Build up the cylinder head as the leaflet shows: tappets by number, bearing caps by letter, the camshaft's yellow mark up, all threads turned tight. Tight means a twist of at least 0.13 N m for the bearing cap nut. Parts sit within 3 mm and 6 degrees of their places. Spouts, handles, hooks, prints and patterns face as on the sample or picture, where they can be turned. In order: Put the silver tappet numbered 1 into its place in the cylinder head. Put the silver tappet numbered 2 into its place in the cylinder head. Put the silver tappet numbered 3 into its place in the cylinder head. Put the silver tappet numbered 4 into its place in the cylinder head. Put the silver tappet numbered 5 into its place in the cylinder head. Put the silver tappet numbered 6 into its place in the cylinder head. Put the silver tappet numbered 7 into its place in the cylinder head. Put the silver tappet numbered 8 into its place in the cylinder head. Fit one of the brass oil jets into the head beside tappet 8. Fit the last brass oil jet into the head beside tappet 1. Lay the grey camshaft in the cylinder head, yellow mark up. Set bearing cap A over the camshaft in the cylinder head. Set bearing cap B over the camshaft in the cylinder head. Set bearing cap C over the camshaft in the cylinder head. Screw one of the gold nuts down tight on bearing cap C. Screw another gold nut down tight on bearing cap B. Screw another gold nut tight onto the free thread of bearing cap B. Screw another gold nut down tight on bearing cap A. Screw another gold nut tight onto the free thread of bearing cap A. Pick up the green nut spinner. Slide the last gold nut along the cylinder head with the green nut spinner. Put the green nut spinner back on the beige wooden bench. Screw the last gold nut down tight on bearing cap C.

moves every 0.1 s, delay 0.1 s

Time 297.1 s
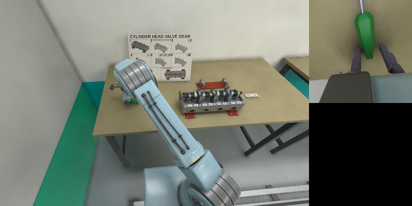C550 R456663395500600501509501400042e485568332

R531473504500511498500
R545488506500516498500
R549498506499518498500
R550501506499519498500
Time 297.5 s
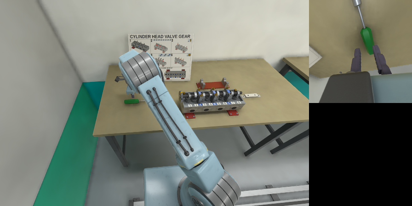C550 R468652397502600501494501400021e490560330

R549502506500518498500
R550503506500518498500
R549503506499518498500
R550503506499518497500
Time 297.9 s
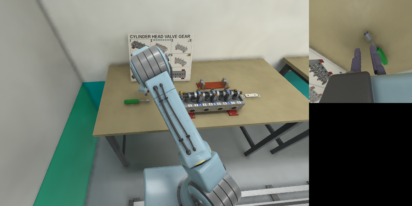C550 R490652400505600499467501406021e497557332

R549503505499518498500
R549503505498518498500
R550502506498518498500
R549502506499518498500
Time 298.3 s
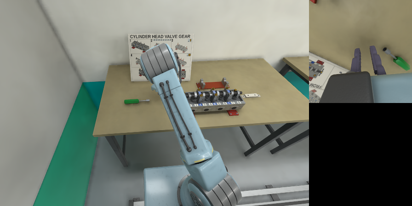C550 R512654403507600495442500419021e504558337

R549502506499518498500
R549503506498518499500
R548503505498518499500
R549503505498518498500
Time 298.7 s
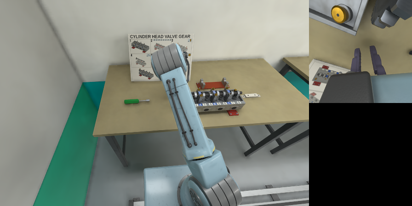C550 R534655406508599491422500438021e512561343

R549502505498518499500
R549503506498517499500
R549503506499518499500
R549503506498518499500
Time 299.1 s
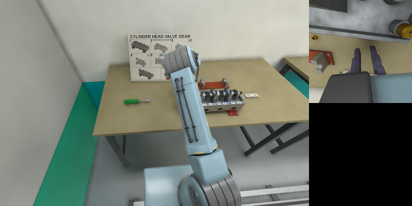C550 R555656408506599485408500462021e523566350

R549502505498518499500
R548502505498517500500
R546502505498517500500
R540505504498515500500
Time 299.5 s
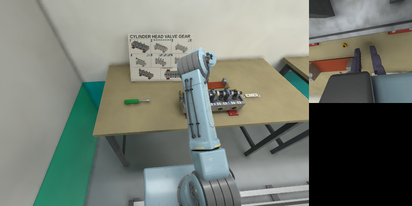C550 R577657411502598481401500489021e537574357

R528509502499510500500
R516510500500506499500
R506506500
R501502500500500500500
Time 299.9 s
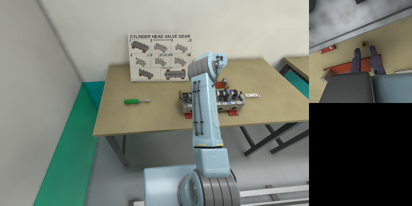C550 R590660412499598479400501506021e547582360

hold
hold
R499500500
hold
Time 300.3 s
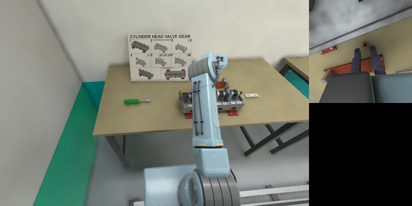C550 R591661412499598479400500506021e547582360

hold
R499507500
R498514500500499500500
R498515499
R499512498500499500500
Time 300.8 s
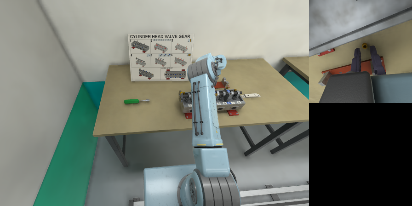C550 R590664412499598479400500505021e547584360

R499508499
R498504500500500500486
R498501500
hold
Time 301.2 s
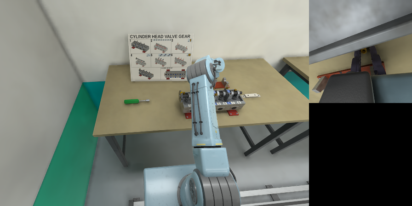C550 R589667412500598479400500504019e546585361

hold
R500500499
hold
hold
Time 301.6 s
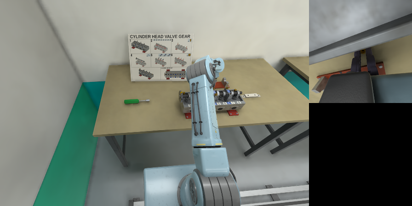C550 R589667411500598479400501505012e546585361

hold
R500489503
R501477504500498500500
R503467500500493500500
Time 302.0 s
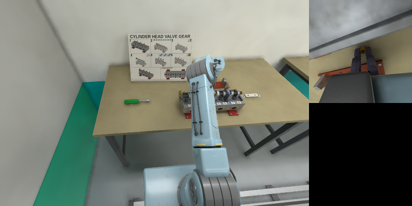C550 R589664412500598479400501504012e546584361

R505464496500489500500
R506467492500485500500
R508475489500483500500
R508480487500483500500
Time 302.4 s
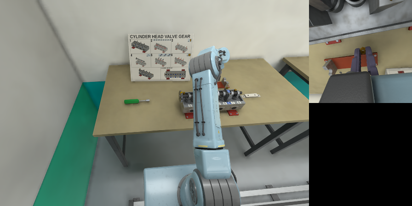C550 R591650410504598480401501485012e546575357

R507482486499483500500
R507482487499482500500
R507483487500483500500
R508483487500483500500
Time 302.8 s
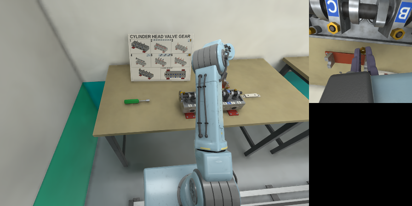C550 R595641404509598481409500459012e546565352

R507483487500482500500e504478485
R507483487500483500500
R508483487500483500500
R507483487500483500500
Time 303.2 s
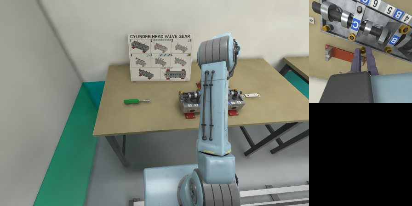C550 R598634398513598485423500436012e547555345

R507483487500483500500
R507482487500482500500
R507483487499483500500
R507483487499483499500
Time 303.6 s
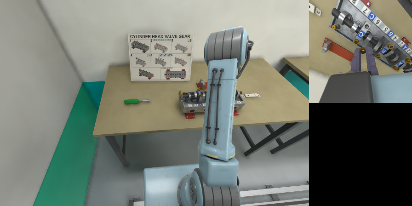C550 R601626393517598489443500418012e548547338

R507484487500483500500
R507487487500483500500
R507493487500483500500
R506506489500484500500
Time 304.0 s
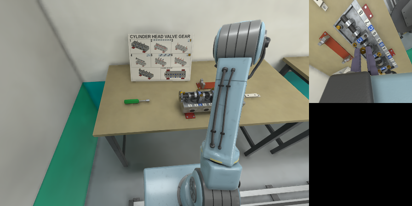C550 R605620387520598494467501406012e550539330

R506519490500486500500
R504526494500492500500
R501524499
R499515501
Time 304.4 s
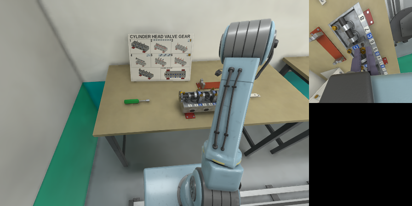C550 R607628383520598497483500401012e553538328

R500506500
hold
R500500500
hold
hold
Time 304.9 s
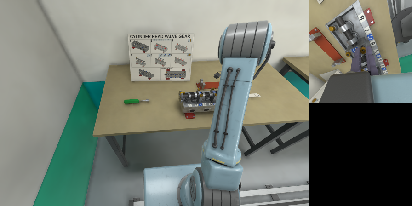C550 R607631384521598497483501402012e553539329

hold
R500501500
R500504500
R499506501
R499505501
R500505500
